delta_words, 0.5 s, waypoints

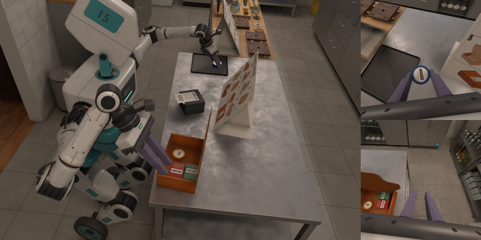R -12 667 542, 56 81 -16, -27 0 -96, 26. L 262 908 1532, 45 87 21, 42 1 -91, 54. Base. Camera 1023, 3 67 74, 100 -5 0

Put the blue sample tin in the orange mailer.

R right 0 L left 29 up 1 near 201 tipnear 1 cw 3 close 5 B500500500
